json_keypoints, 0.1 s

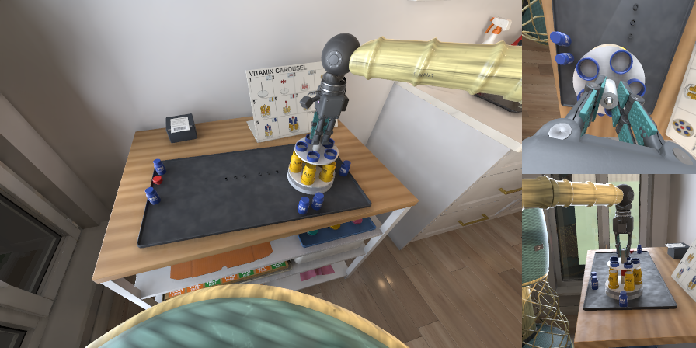R 699 0 991, 0 1 -100, 95 32 0, 22. Camera 128 23 1372, 67 20 -71, 29 -96 0
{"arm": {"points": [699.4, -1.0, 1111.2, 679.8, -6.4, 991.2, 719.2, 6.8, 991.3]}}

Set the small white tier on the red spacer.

{"arm": {"points": [699.4, -0.5, 1112.0, 674.0, -7.7, 991.9, 724.9, 9.3, 992.1]}}
